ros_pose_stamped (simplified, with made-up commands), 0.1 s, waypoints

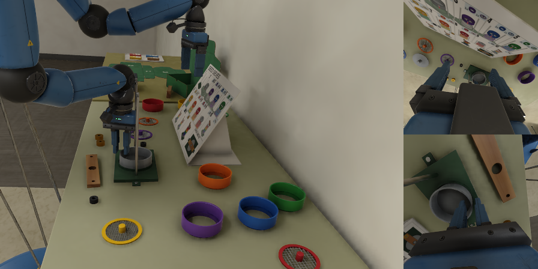R 335 -16 55, 0 0 -100, -87 50 0, 22. L 589 58 282, 0 0 -100, 0 -100 0, 94. Base. Camera 104 -940 513, 44 81 -38, 89 -44 9
right_pose: {position: {x: 0.3348, y: -0.0160, z: 0.0547}, orientation: {x: -0.501, y: 0.866, z: -0.001, w: 0.001}}
right_gripper: {position: 0.0223}
left_pose: {position: {x: 0.5886, y: 0.0581, z: 0.2823}, orientation: {x: -1.000, y: 0.000, z: 0.000, w: 0.000}}
left_gripper: {position: 0.0940}
base: {forward: 0.0000, left: 0.0000, turn_left: 0.000}

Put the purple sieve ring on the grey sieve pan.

right_pose: {position: {x: 0.3302, y: -0.0190, z: 0.0784}, orientation: {x: -0.501, y: 0.866, z: -0.002, w: 0.000}}
right_gripper: {position: 0.0323}
left_pose: {position: {x: 0.5887, y: 0.0576, z: 0.2827}, orientation: {x: -1.000, y: 0.000, z: 0.000, w: 0.000}}
